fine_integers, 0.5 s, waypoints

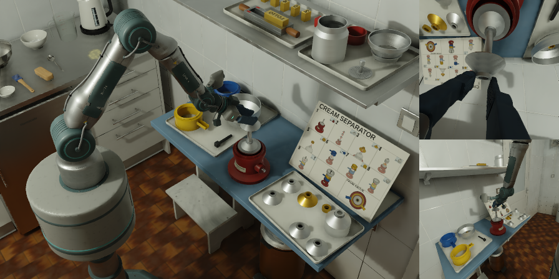R 691 -28 288, 80 -4 -60, 14 98 12, 28. Base. Camera -69 -1250 1449, 32 67 -67, 89 -46 -4
69072,-2848,28764,2209,22052,556,2792,0,0,0

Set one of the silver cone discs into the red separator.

68744,-2778,24360,2226,22011,602,2197,8,-9,0
